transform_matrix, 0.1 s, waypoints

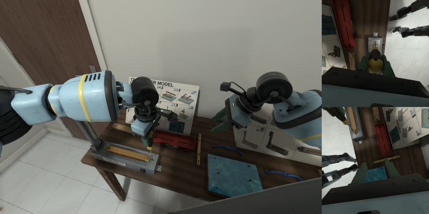R 391 -275 271, 22 41 -88, 88 -47 1, 50. L 402 -25 230, -1 -1 -100, -80 60 1, 33. Base. Head -10 41. Camera 109 -15 641, 74 -14 -66, -18 -98 0
right matrix: 0.411 0.884 0.223 0.391 0.784 -0.467 0.409 -0.275 0.466 0.007 -0.885 0.271; gripper: 0.050
left matrix: -0.602 -0.798 -0.013 0.402 -0.798 0.602 -0.009 -0.025 0.015 0.005 -1.000 0.230; gripper: 0.033
base: 0.000 0.000 0.000
head: -0.182 0.715

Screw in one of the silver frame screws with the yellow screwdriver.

right matrix: 0.405 0.888 0.218 0.391 0.788 -0.460 0.409 -0.275 0.463 0.006 -0.886 0.271; gripper: 0.060
left matrix: 0.043 -0.999 -0.013 0.400 -0.999 -0.043 -0.012 -0.023 0.011 0.013 -1.000 0.231; gripper: 0.000
head: -0.194 0.701
